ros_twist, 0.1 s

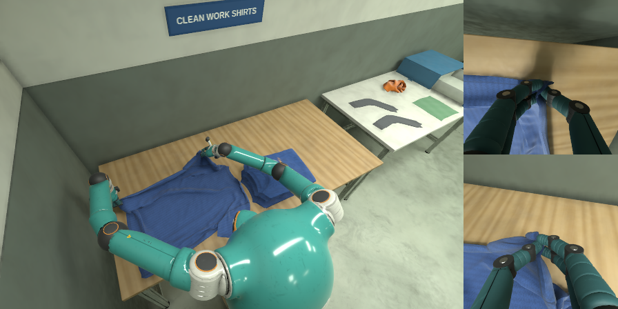R 681 -28 123, 70 21 -69, 29 -96 0, 0, tips 0 -5 146, 12 2 147, -12 6 147. L 602 481 85, 14 0 -99, 99 1 14, 0, tips 0 7 146, 12 -4 148, -12 -5 147. Base. Camera -116 265 1099, 55 -34 -76, -48 -88 4

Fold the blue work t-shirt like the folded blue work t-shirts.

right_twist: {linear: {x: 0.037, y: 0.001, z: -0.019}, angular: {x: 0.03, y: -0.12, z: 0.00}}
right_gripper: {position: 0.000}
right_thumb: {thumb_x: 0.000, thumb_y: 0.000, thumb_z: 0.000}
right_index: {index_x: 0.000, index_y: 0.000, index_z: 0.000}
right_middle: {middle_x: 0.000, middle_y: 0.000, middle_z: 0.000}
left_twist: {linear: {x: 0.000, y: 0.000, z: 0.000}, angular: {x: 0.00, y: 0.00, z: 0.00}}
left_gripper: {position: 0.000}
left_thumb: {thumb_x: 0.000, thumb_y: 0.000, thumb_z: 0.000}
left_index: {index_x: 0.000, index_y: 0.000, index_z: 0.000}
left_middle: {middle_x: 0.000, middle_y: 0.000, middle_z: 0.000}
cmd_vel: {linear: {x: 0.000, y: 0.000}, angular: {z: 0.00}}
